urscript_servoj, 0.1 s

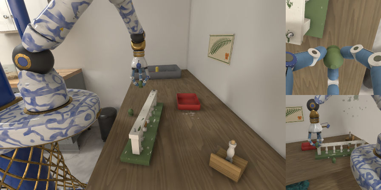R joints -4 42 52 107 -41 52 -76, 388 300 148, -1 0 -100, -88 48 1, 25, tips 0 -20 146, 17 10 146, -18 10 146. Torso joints 582. Base. Camera 448 -473 391, -6 92 -38, 100 4 -6
servoj([-0.0635, 0.7309, 0.8998, 1.8740, -0.7176, 0.9077, -1.3293])
rq_move(211)
set_thumb([0.000, -0.020, 0.146])
set_index([0.017, 0.010, 0.146])
set_middle([-0.018, 0.010, 0.146])
set_torso([0.582])
set_base([0.000, 0.000, 0.0000])

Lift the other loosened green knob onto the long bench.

servoj([-0.2133, 0.7329, 0.7447, 1.9468, -0.7123, 0.7518, -0.8891])
rq_move(238)
set_thumb([0.000, -0.009, 0.141])
set_index([0.003, 0.003, 0.139])
set_middle([-0.003, 0.001, 0.138])
set_base([0.000, 0.000, -0.0003])
